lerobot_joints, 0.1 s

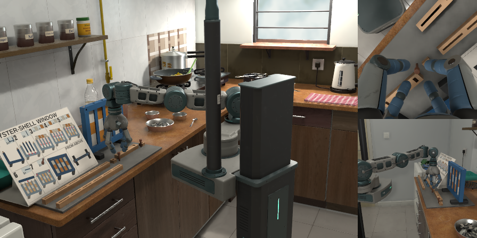R joints 73 -124 77 13 47 90 -15, 483 216 898, 0 0 -100, 94 34 0, 44, tips 0 -32 157, 32 0 158, 0 31 157, -31 0 158. Torso joints 588. Base. Camera -973 1100 1548, 72 -62 -30, -66 -75 -4
{"j1.pos": 72.6, "j2.pos": -123.5, "j3.pos": 77.0, "j4.pos": 12.9, "j5.pos": 46.7, "j6.pos": 90.1, "j7.pos": -15.5, "grip.pos": 28, "thumb_x.pos": 0.0, "thumb_y.pos": -31.9, "thumb_z.pos": 157.3, "index_x.pos": 31.6, "index_y.pos": 0.0, "index_z.pos": 157.7, "middle_x.pos": 0.0, "middle_y.pos": 31.4, "middle_z.pos": 157.3, "ring_x.pos": -31.5, "ring_y.pos": 0.0, "ring_z.pos": 157.5, "t1.pos": 587.9, "forward.pos": 0.0, "left.pos": 0.0, "turn_left.pos": 0.0}

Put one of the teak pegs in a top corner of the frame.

{"j1.pos": 72.7, "j2.pos": -123.6, "j3.pos": 77.7, "j4.pos": 12.2, "j5.pos": 46.7, "j6.pos": 90.1, "j7.pos": -15.5, "grip.pos": 25, "thumb_x.pos": 0.0, "thumb_y.pos": -27.9, "thumb_z.pos": 157.3, "index_x.pos": 26.6, "index_y.pos": 0.0, "index_z.pos": 157.6, "middle_x.pos": 0.0, "middle_y.pos": 27.4, "middle_z.pos": 157.3, "ring_x.pos": -26.5, "ring_y.pos": 0.0, "ring_z.pos": 157.5, "t1.pos": 587.8, "forward.pos": 0.2, "left.pos": 0.0, "turn_left.pos": 0.0}
